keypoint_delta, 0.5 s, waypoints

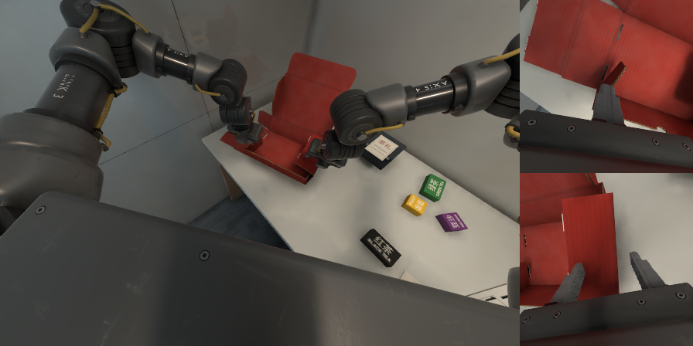R 207 498 358, 8 89 45, 91 12 -39, 71. L -34 512 452, 15 94 32, 92 -1 -40, 0. Base. Camera 606, 0 86 51, 100 0 0

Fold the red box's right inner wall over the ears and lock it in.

R500503505506501497497498499 L508476524493503494493503494 B500500501
